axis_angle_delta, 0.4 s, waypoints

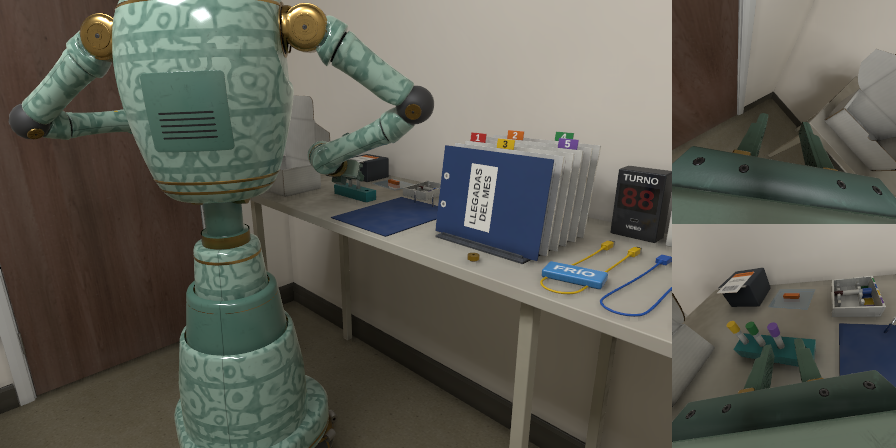R 302 -333 81, 80 -38 -46, -44 -90 -3, 30. L 438 265 164, 78 -24 -58, -18 -97 17, 45. Base. Camera -1213 -379 437, 95 7 -32, 6 -100 -5

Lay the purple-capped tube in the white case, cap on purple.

right position: 0.5 1.0 -0.5; rotation: -0.71 -0.07 0.70 3.8
left position: 0.0 0.0 0.0
base: 0.0 0.0 0.0
